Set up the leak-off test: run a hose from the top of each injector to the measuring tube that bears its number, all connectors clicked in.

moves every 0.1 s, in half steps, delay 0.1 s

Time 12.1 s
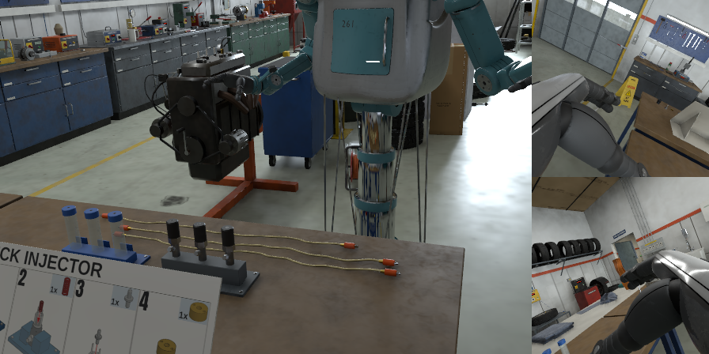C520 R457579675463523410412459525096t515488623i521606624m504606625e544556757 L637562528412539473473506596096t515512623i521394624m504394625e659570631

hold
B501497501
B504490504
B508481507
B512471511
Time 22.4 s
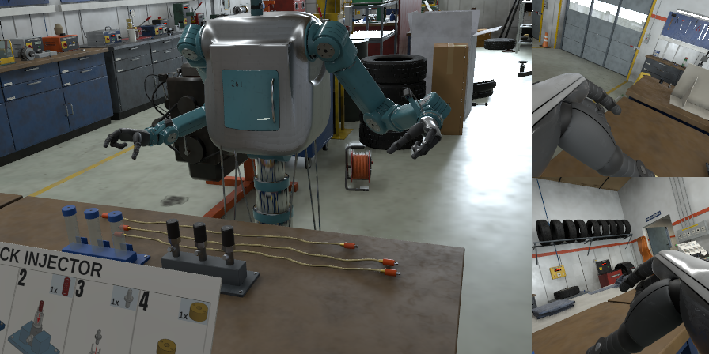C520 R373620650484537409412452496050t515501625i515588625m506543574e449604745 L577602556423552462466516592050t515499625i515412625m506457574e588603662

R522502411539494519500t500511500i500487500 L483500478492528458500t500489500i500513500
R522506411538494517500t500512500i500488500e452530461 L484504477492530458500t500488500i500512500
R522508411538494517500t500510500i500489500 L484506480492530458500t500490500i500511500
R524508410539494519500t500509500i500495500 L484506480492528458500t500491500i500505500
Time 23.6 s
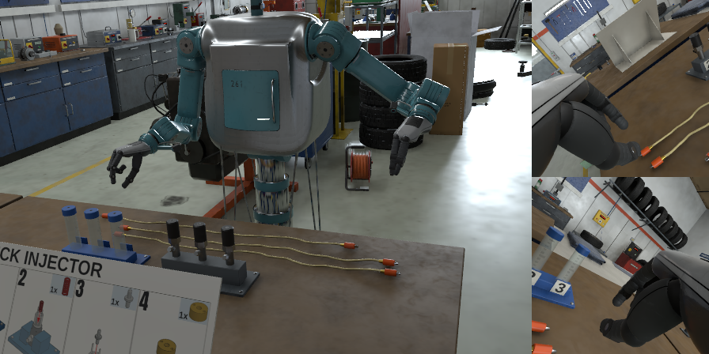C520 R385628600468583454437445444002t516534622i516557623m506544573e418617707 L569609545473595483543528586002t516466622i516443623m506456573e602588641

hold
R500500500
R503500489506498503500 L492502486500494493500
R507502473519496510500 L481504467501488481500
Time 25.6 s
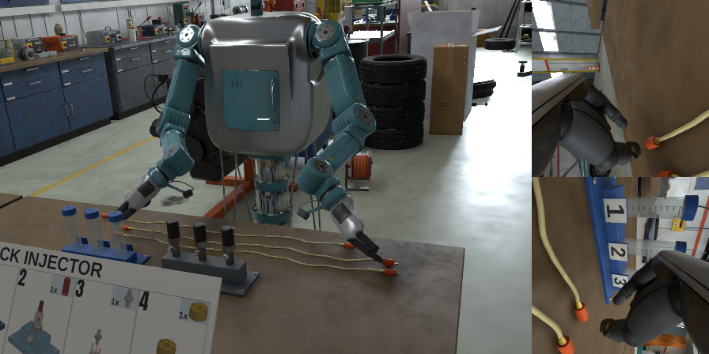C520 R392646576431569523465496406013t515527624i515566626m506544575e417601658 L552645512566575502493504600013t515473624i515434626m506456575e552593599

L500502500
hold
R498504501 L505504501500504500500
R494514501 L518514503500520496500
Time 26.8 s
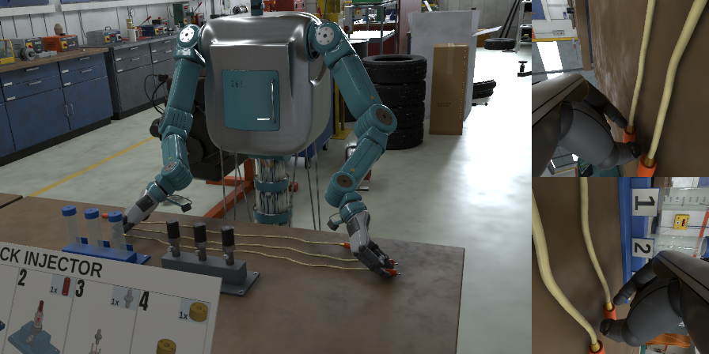C520 R389657577431569524464496407012t514528624i515566626m506544575e419600657 L559657513568568472535504594012t514472624i515434626m506456575e568597608

Ri501494500 L500506500i500507500
Rt502504501i501493500 Lt502496500i501507499
Rt502504500i501493499 Lt502496500i501508499
Rt502505500i501492499 Lt502496500i501508499
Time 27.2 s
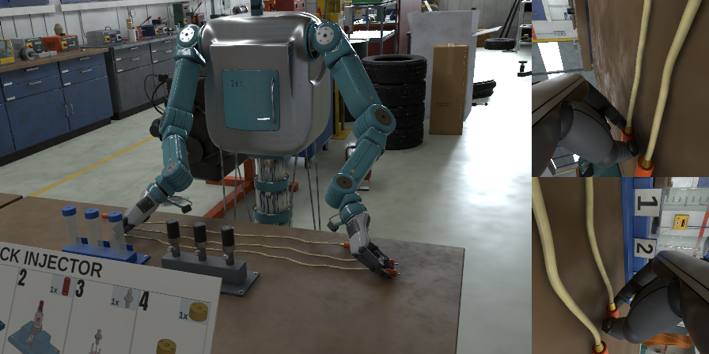C520 R389657577431569523464496407006t514531625i516559626m506544574e419600657 L559657513568568472535504594006t514469624i515440626m506456575e568597608

Rt502506500 Lt502495500
Rt502510497i501491497m500500499 Lt502498500i501505499
Rt503520493i503480492m500500497 Lt503487496i503515494m500500498
Rt505530487i506471485 Lt504477491i505525488m500500497
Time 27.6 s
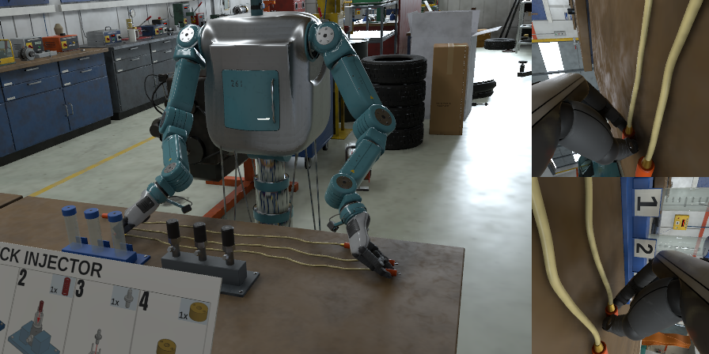C520 R389657577431569523464496407003t514533624i516557626m506544573e419600657 L559657513568568472535504594003t514467624i516442626m506456574e568597608

Ri506470484m500500497 Lt504471487i506531484m500500497
Rt504529487i506469484m500500497 Li506530485m500500497
Rm500500497 Lm500500497
Rm500500497 Lm500500497
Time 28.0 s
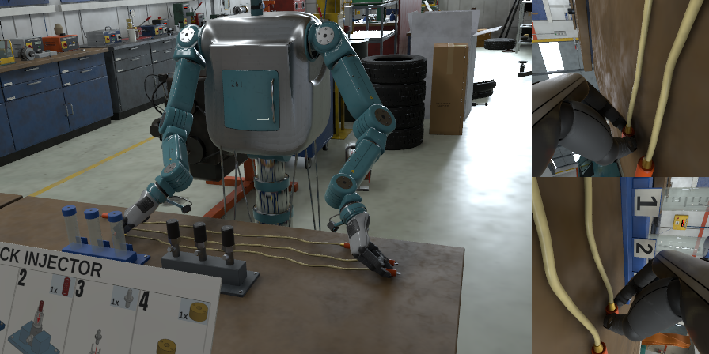C520 R389657577431569523464496407001t514534624i516557626m506544570e419600657 L559657513568568472535504594001t514465624i516443626m506456570e568597608

Rt505529488m500500497 Lt505473489m500500497
hold
Rm500500497 Lm500500497
hold
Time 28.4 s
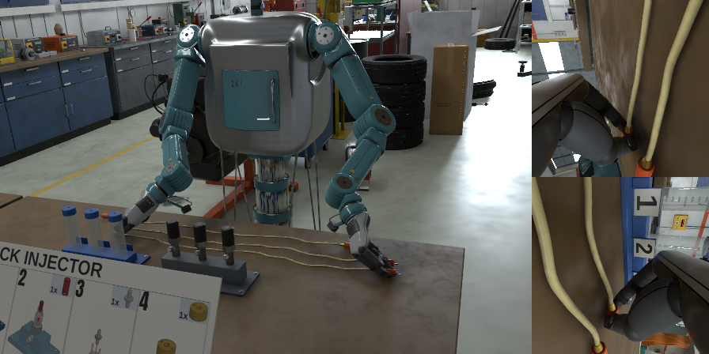C520 R389657577431569523464496407001t513534624i516557626m506544566e419600657 L559657513568568472535504594001t514465624i516443626m506456567e568597608

Rm500500497
R501498502 L499498503m500500497
R500476500 L498478504
R501448497499502498500t506528488i505470485m500501498 L491448501502500503500t504474489m500500497
R500424493493504492500t505521492i503477490 L478422501502496511500t503480493i504522491m500499498e528476493
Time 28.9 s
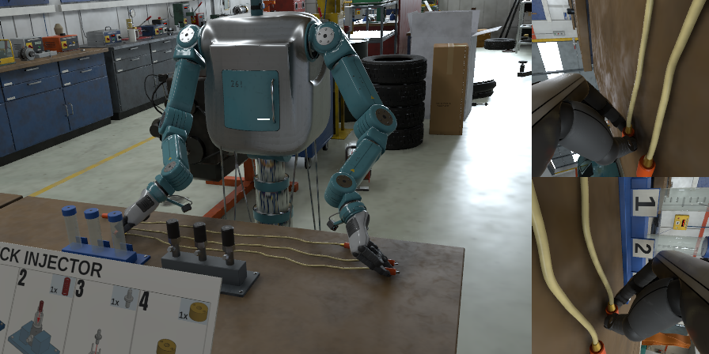C520 R389654577432569523464496407001t513534624i517556626m506544564e418601658 L558654513568568472535504594001t514466624i516443626m506455564e571596608

R500410488487506485500t505519494i503480492 L461410504500492521500t503488496i503515494
R500410484480510474500t505522492i503477489 L445410504500490532500t503486495i503517493
R501416481474514467500t505525490i503473487 L434416506502486543500t503482494i503520492
R500424479471516466500t506528488i504471485e485490495 L427424505503486545500t503479492i503522490
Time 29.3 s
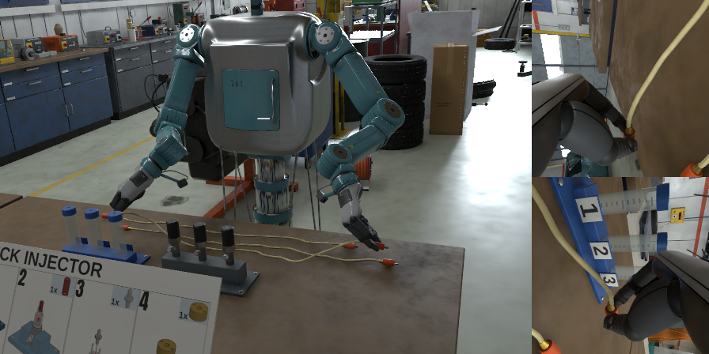C520 R390636574444581518458491410002t514534624i517556626m506545562e413600659 L548636514555580476528510595003t514467624i516444626m506454562e573592606

R501432478471516466500t506524491i504475489e483488491 L421432507503486545500t504475491i505525489
R500440477471514466500t505517494i502483493e476482491 L416438507503486545500t503479493i504521491
R501444474472512468500t505514496i502485495e469478490 L414444508502486543500t503487496i502514495
R501450474473512469500i503485494e464476491 L413450509501486541500
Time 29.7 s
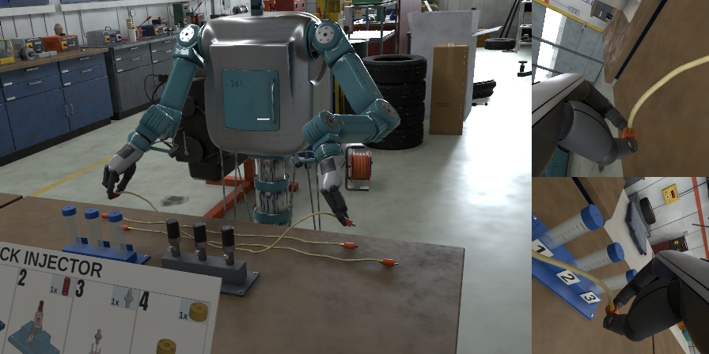C520 R391622569468595504445485418003t514533624i516557626m506545562e408596657 L530622516528594482514515598003t514467624i516444626m506454562e566593603

R504456475475514468500e465476492 L408456509501486541500
R503460473475514468500t502515495e466476494 L406460508501488541500
R503464473473512469500e468478497 L404464509501488538500
R503470473474512471500e469480499 L405468511501488538500
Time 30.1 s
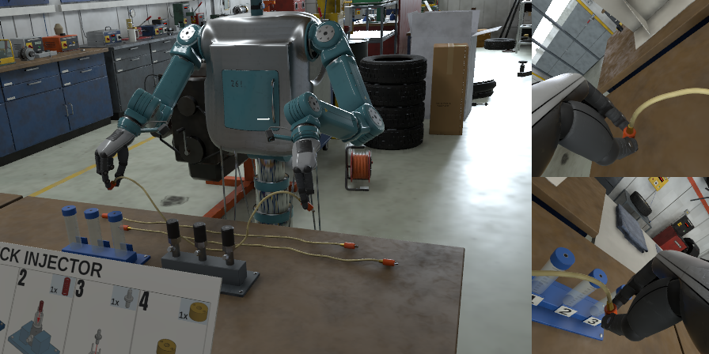C520 R393613562490599487434484427003t516533625i517556626m506545562e401591656 L509613518499599484499516599003t514467624i518443626m506454562e554595601

R503472473476512470500e475482501 L405472511501488538500
R505478472475512468500e489492502 L402478511501488538500t503486496i501516494
R505482472473512469500e493496504 L402480511500488539500t503485495i501517493
R506486474473512469500t502516495i502484494e494500506 L400486512501488541500t503482494i502520492
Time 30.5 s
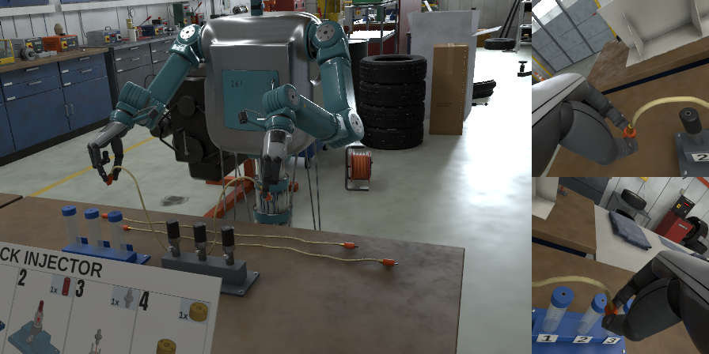C520 R394607555510594468424487436003t515533625i517556626m506545562e398589656 L487607520473595483486513598003t514467624i517444626m506454562e540597601

R503490473473512469500t502515495i502485494e503508505 L400490512501488541500t504478492i504522490e454504508
R505496472472512468500e504512507 L399496513501486541500t504475490i505525488e471496498
R506502471473512469500t502517494i502483493e500508507 L400500512501486541500t505472489i506527487e480492493
R506506471477512472500t502515495i501485494e502506503 L400506512500490537500t505471487i506528485e479486491
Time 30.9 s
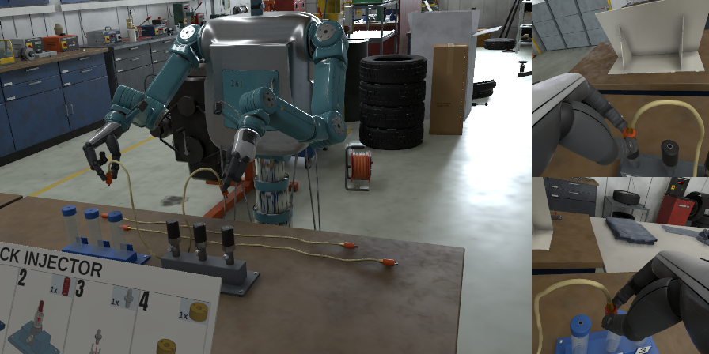C520 R396605549527582449416494446003t515533624i517556626m506545562e398590657 L464605523447583480473506596003t514467624i516444626m506455562e532596602

R506510474481508479500e506502499 L403510512501492530500e474482487
R507514475488506486500e504498495 L415514510499494519500e465482492
R505514481493502492500e503496494 L437514507499496510500t505472488e463488500
R503508489e501496495 L466508506500500504500i506528486
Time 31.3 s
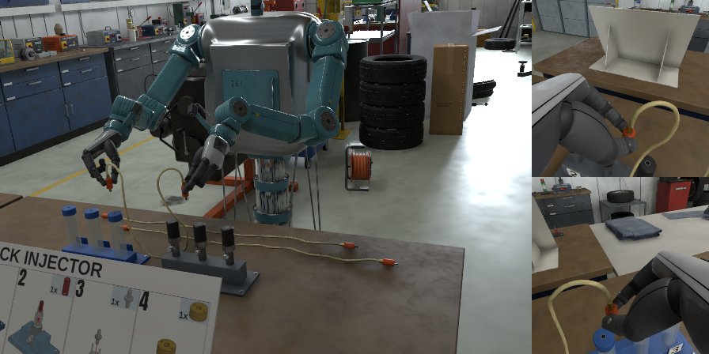C520 R398607543535571438413500451003t515533624i516556626m506545562e399590656 L444607525434572477467501594002t514466624i516444626m506454562e525593600

Lt504480493i504521491
Lt503487496i502514495
L502500499
hold
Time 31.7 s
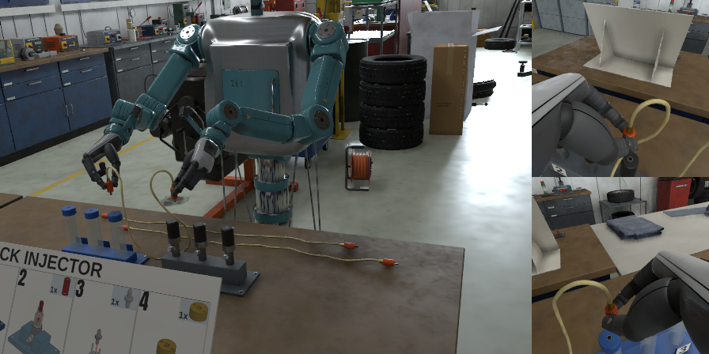C520 R398607542535570438413500451003t515533624i516556626m506545562e399590656 L442607525433571477467500594003t515467624i516443626m506454562e524593600

hold
hold
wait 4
Rt501515496
hold
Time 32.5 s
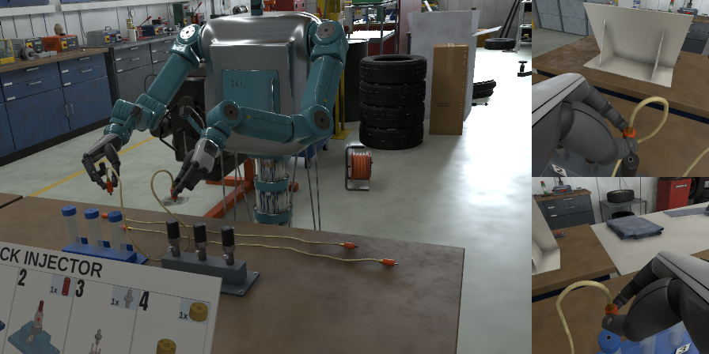C520 R398608542535570438413500451003t515533624i516556626m506545562e399590656 L442607525433571477467500595003t515467624i516443626m506454562e524593600

hold
hold
hold
hold
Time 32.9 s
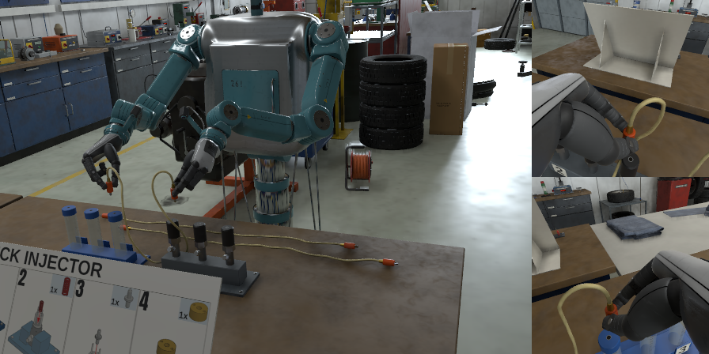C520 R398608542535570438413500451003t514532625i516556626m506545562e399590656 L442607525433571477467500594003t515467624i516443626m506454562e524593600

hold
hold
hold
Lt501486496
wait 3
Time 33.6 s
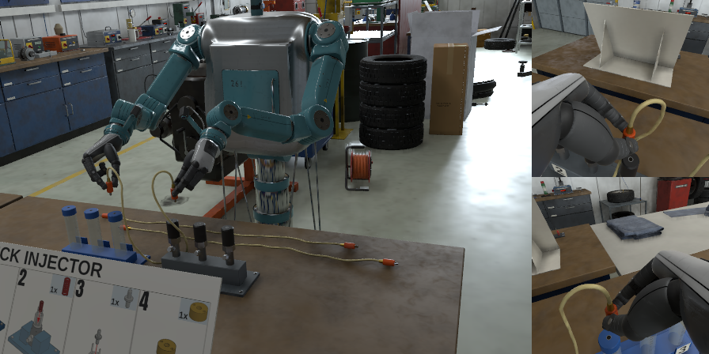C520 R398608542535570438413500451003t514532625i516556626m506545562e399590656 L442607525433571477467500595003t514467624i516443626m506454562e524593600

hold
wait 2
R504516495 L494516497498500501500
R509532488502502499500 L488532495
R511540487503500498500 L488540495498500501500
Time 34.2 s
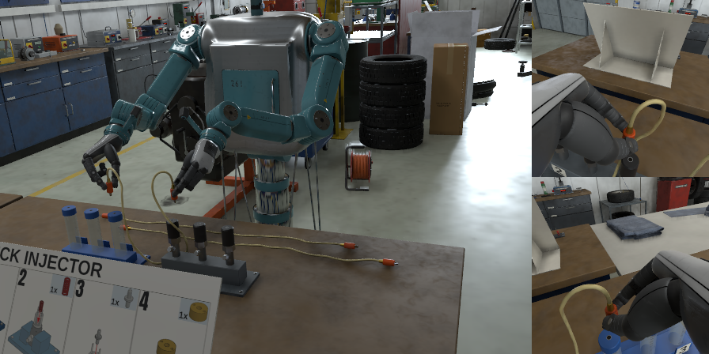C520 R398610541535570438413500451003t514532625i516556626m506545562e401590655 L441609525433571477467500595003t514467624i516443626m506454562e523593601

R507536489503500498500 L491536496497500502500
R501528495 L495528499
R500518496 L499518498
R500512496 L500512496
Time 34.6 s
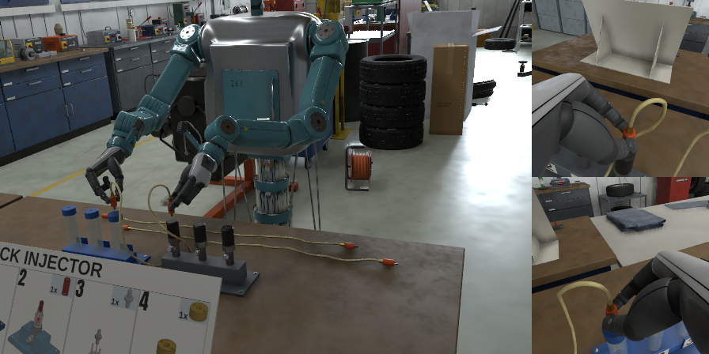C520 R399617539536571439413502451003t514532625i516556626m506545562e403590653 L439616524432570476467502595003t514467624i516443626m506454562e522594603

R498510497 L500510496
R499508498 L499508498
R499510503 L501508502
R501510502t502517494i503484494
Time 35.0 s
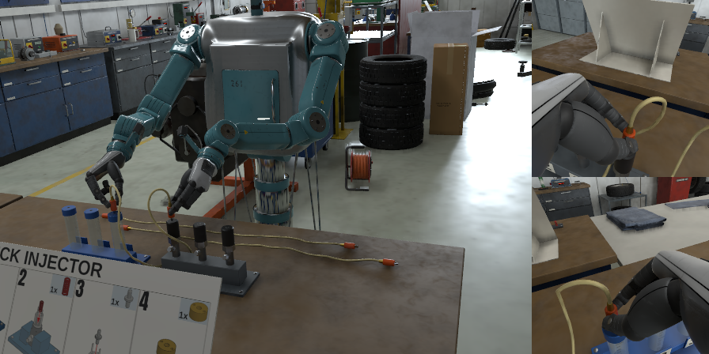C520 R399618539536571439413502451003t514532625i516556626m506545562e403590653 L439618524432569475467502595003t514467624i516444626m506454562e521594603

Rt502520493i504481493 L500506500t502483494i503517493
Rt502523491i504479491 Lt503480493i504520491
Rt502525490i502475488 Lt503478492i505523490
Rt503527489i499473486 Lt503475490i505525488
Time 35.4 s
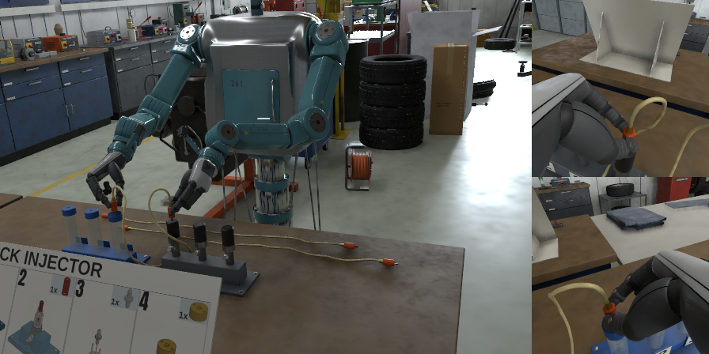C520 R400619539536571439413502451002t514534624i520556626m506545562e404590653 L439618524432569475467502595003t514467624i516444626m506454562e521594603

Rt505529488i504471485 Lt504472488i506527486
Lt504471487i506529485
Rt504529487i505473486
Lt504472488
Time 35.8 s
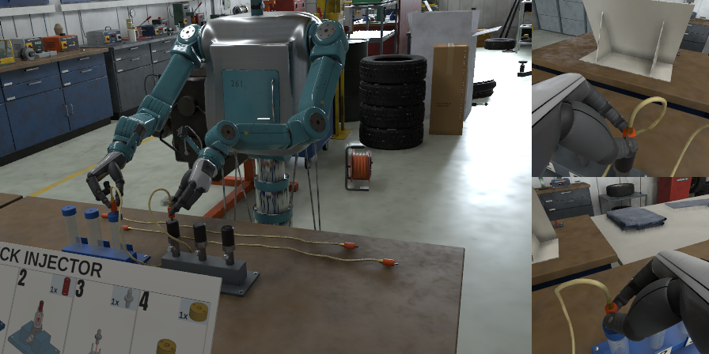C520 R400619539536571439413502451000t514535624i516554625m506545562e404590653 L439618524432569475467502595002t514466624i516444626m506454562e521594603

hold
R497506502502500499500 L500506500
R494510501503500494500 L499510498
R494514501506500490500 L499516498
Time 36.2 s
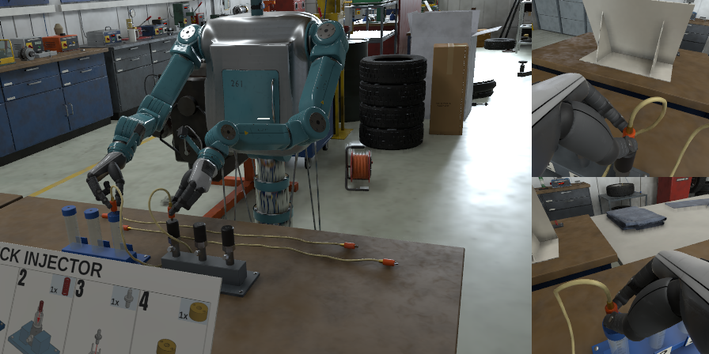C520 R400619539537571439413503451000t514535624i517555626m506545562e403590653 L439618524432569475467502595002t514466624i516444626m506454562e521594603

R496518500 L498520501
R496522500 L500522500
R498522501 L500522500501498497500
R498520501
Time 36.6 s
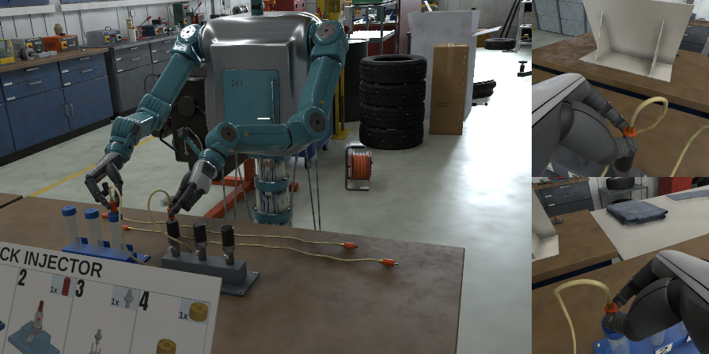C520 R399620539539570440413507451001t515534624i517555626m506545562e403589653 L439619523432569475467502594002t515467624i516444626m506454562e521595604

hold
hold
R501524502500500507500 L500524500501500497500
R502528503496500514500 L500530500498500497500
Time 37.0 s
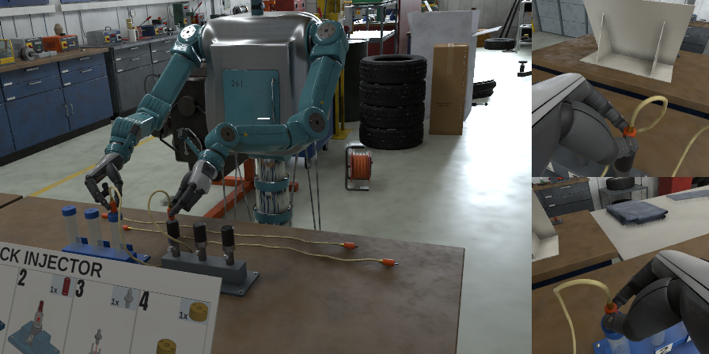C520 R399620539539569440413506451002t515534624i517556626m506545562e404590653 L439619524432569474467503594002t515467624i516444626m506454562e521595604

R502534503 L501534502
R498538501 L500538500
Ri505470484 L500538500
hold
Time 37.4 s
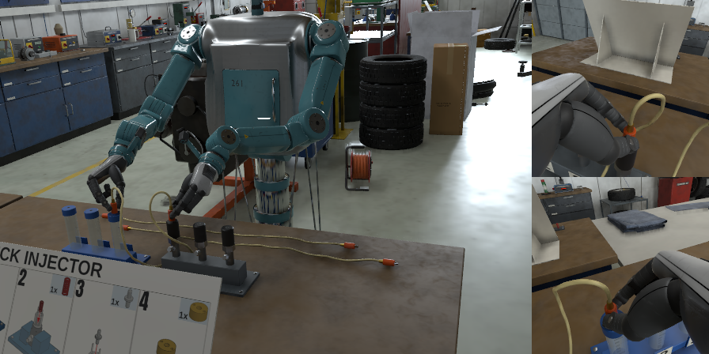C520 R399621539535569437413500451002t516534624i517556626m506545562e404591654 L439621523432568472467506594002t517466624i516444626m506454562e521596604

hold
R498530501505502501500
R498526501 L498526501
R498514501503500501500 L499514498502500499500
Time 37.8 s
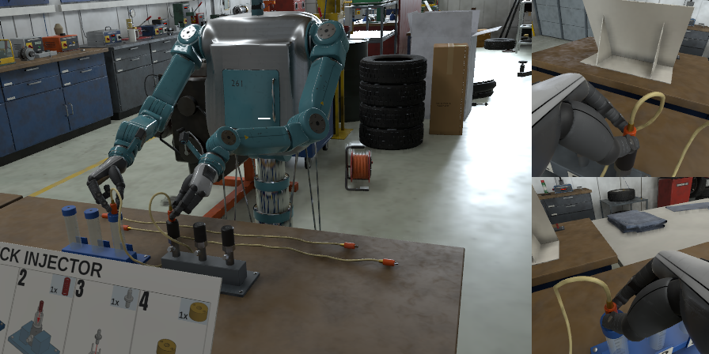C520 R399621539535569437413499451002t516534624i517556626m506545562e404591654 L439621524432568472467506594002t517466624i516444626m506454562e521596604

R500504500500500500500t502523491i504476489 L499502498500500500500t501479492i504523490
R500502500t501508498i501492497 L500500500t500492498i501508498
Rt501499500i501500500 Lt501500500i500499500
Rt501499500i501501500 Lt501501500i500499500
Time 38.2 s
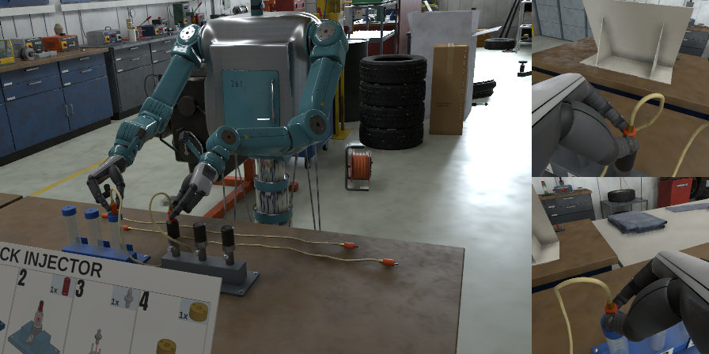C520 R399621539535569437413499451004t515533624i516558626m506545562e404592654 L439620524432568472467506594004t516467624i516443626m506454562e522596605

Rt501498500i500501500 Lt501501499i500499499
Rt500498500i499502500 L499502498t500502499i500498499
Rt500495500i499506499m500500502 Lt500505500i500493500m500500502
R500500500t500492500i499510499m500497504 Lt499508501i499490500m500503504
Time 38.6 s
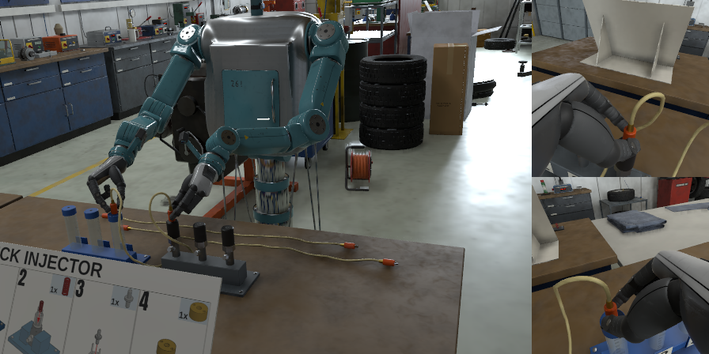C520 R399621539535570437413499451008t515530624i516560626m506545562e404592654 L439621523432568472467506594008t517470624i516440625m506454563e521596605

Rt500495500i499507499m500499505 Lt499505501i499493500m500503506
Rt500499500m500499508 Lt499501501i499497500m500501505
Lt499498500m500500504
Ri500499500m500500505 Li500501500
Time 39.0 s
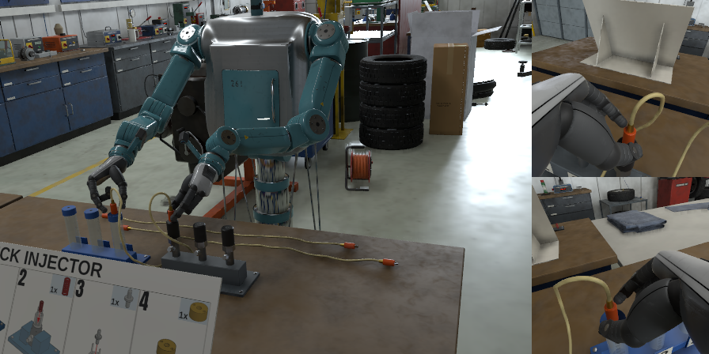C520 R399621539535570437413499451015t515526624i515568625m506543571e404592654 L439620523432568472467506594015t516474625i515432626m506457569e521596605

Lm500500502
Rm500500502 Lm500500502
Rm500500502 Lm500500502
R498498504 L505498501m500500502
R490488522 L529488506m500500502e533510497
R482476541501498502500e463510535 L556478514501500497500m500500502e561516497
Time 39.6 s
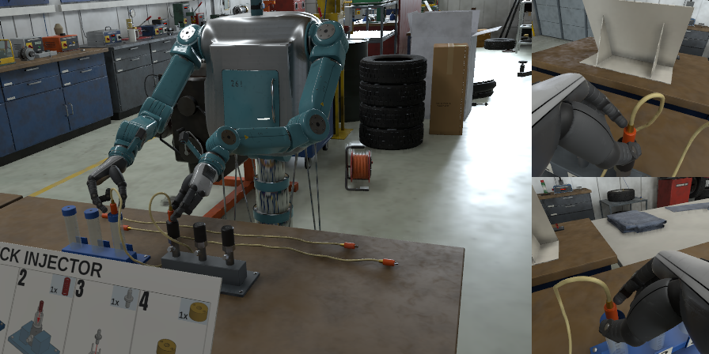C520 R399621540535570437413499451014t516526624i515567625m506543574e403593656 L440620524432568472467506594013t515473624i515433626m507457572e524597604

R481474550508496509500 L583476516500504488500m500499502e579514493
R484478553515492519500 L596478514500508477500e586504489
R488484551522488526500 L603486510501510465500e584492481
R490490547527486531500 L603492507500512456500
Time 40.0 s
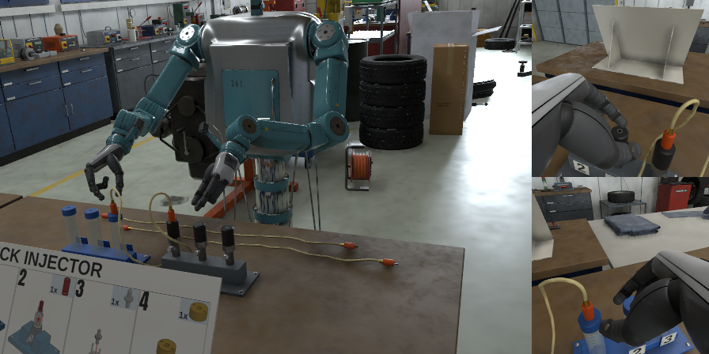C520 R395616549531575442414496449014t516526624i515567625m506543574e396594662 L456615526438574474470508595013t515473624i515433626m507457574e537599603

R493496543531486533500 L604496504501514453500
R496498541529486534500 L605498502502514455500
R500502539528486532500 L604504500500512456500
R499506538527488531500 L604508500501512458500
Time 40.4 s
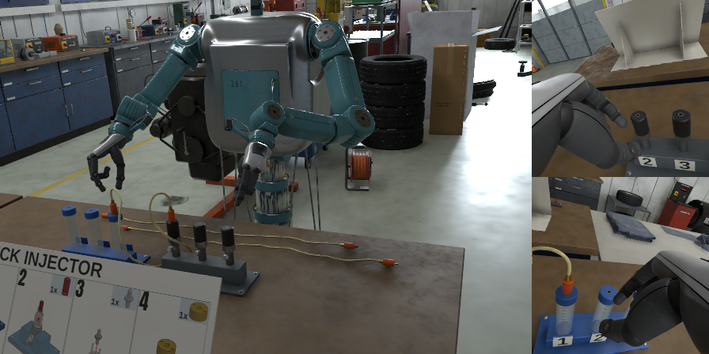C520 R393615561513592464423486437014t516526624i515567625m506543574e389590665 L482615528465591478484517597013t515473624i515433626m507456574e558593600

R498510536527488531500 L604510500501512458500e569466495
R500514537527488531500 L603514498501510458500e568464498
R504518535527488531500 L601518499501510458500
R503522533527486531500 L601520499501512458500
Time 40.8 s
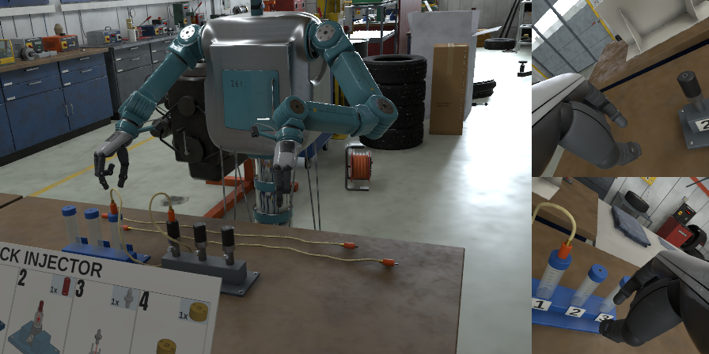C520 R392617569496598481432483429014t516526624i515567625m506543574e388589665 L502617528490597480496520598013t515473624i515433626m507456574e569588599

R503524533528486532500 L598526498501512458500
R505528532528488532500e500492493 L597530497501512458500
R506534531529486534500 L597534497500512456500
R505540529530486536500 L596540498501512453500
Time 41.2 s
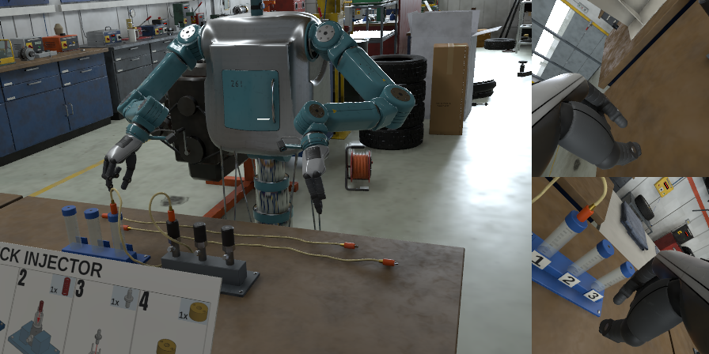C520 R392623578471596501445484418014t516526624i515567625m506543574e388587663 L528623527523595480513518598013t515473624i515433626m507456574e583581602

R507548528531486538500 L590548499501514451500
R508554526533484537500 L581552497499514450500
R508560521532486535500 L571562498500512452500
R507566519528488532500 L559566498500512456500
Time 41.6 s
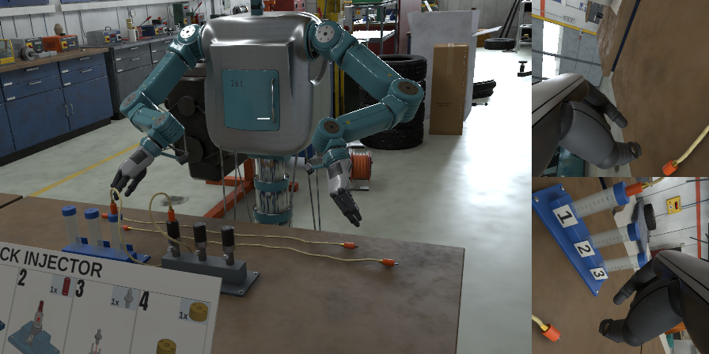C520 R392632584448584515457489410014t516526624i515567625m506543574e391589661 L546632527550584476527511596013t515473624i515433626m507456574e586580604

R505566513518490524500 L541568499501508469500
R502560508510494513500 L523560500500506484500
R499536503505498504500 L508536502499502494500
L501512502
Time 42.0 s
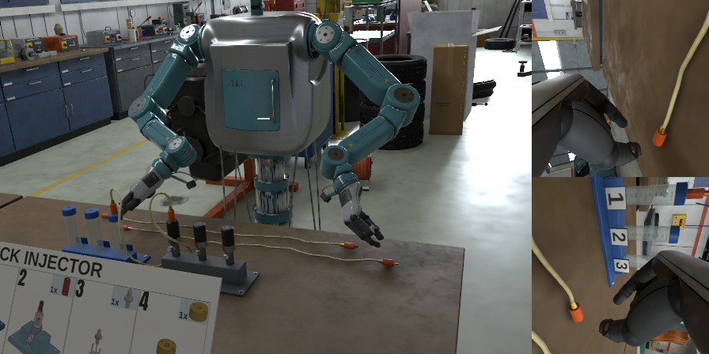C520 R392646587432570523465496407014t516526624i515567625m506543574e398593659 L556646527567569473535503594013t515473624i515433626m507456574e584584606

R502500499 L500502500500500500500
hold
R500500500
hold
R495510503e496498500 L507508496
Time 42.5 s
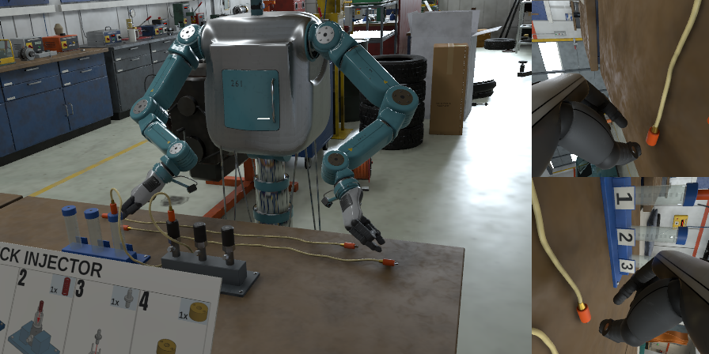C520 R393647587432570523465497406014t516526624i515567625m506543574e398593659 L556647527567569473535504594013t515473624i515433626m507456574e584585606

R488526507e496502505 L519524489e498500497
R485536506e501508506 L522536487
R490542506e509510504 L516538491
R495538503 L507536496
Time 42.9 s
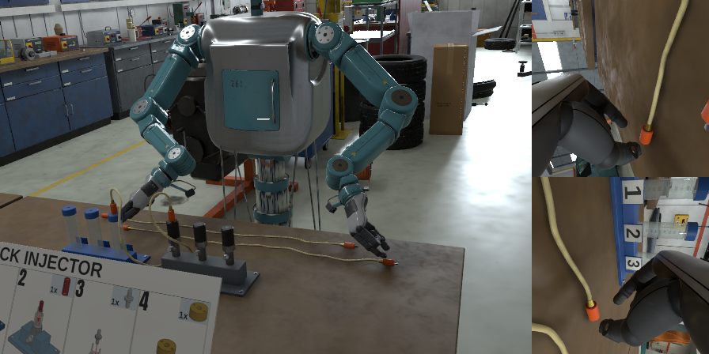C520 R390652588432570523465497407014t516526624i515567625m506543574e399594660 L560652525567569473535504594013t515473624i515433626m507456574e582586606

R498530501 L503530498
R500520500 L502520499
hold
hold
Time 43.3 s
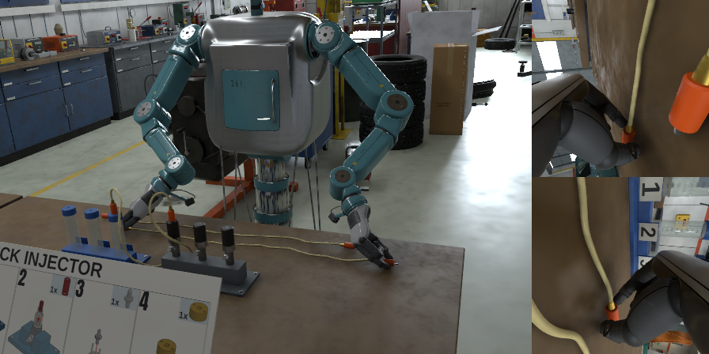C520 R390657588432570523465496406014t513526624i515567625m506543574e401595660 L560657524567569473535504594013t513473624i515433626m507456574e580588606

R498504501 Lt503500500
Rt502505500i500496500 Lt502495500i500506500
hold
Rt502505500i500495500
Rt502505500i500495500 Lt502495500i501507499
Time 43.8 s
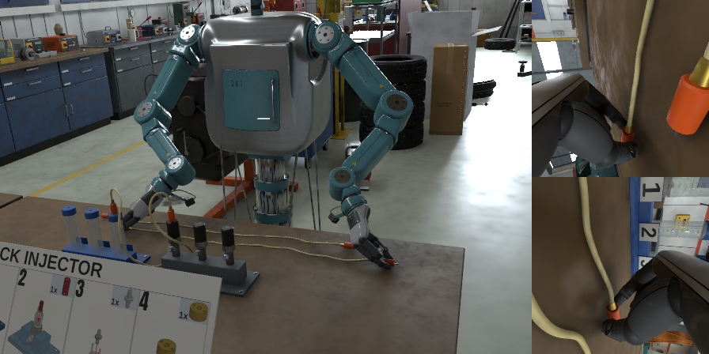C520 R390657588432570523465496406010t513529624i515565626m506543574e401595660 L560657524567569472535504594009t513470624i515436626m507456574e580588606

Rt502505500i500494500 Lt502495500i501508499
Rt502505500i501493500
Rt502505500i501492500 Lt502495500i501506500
Rt502505500i501491499 Lt502495499i501507498
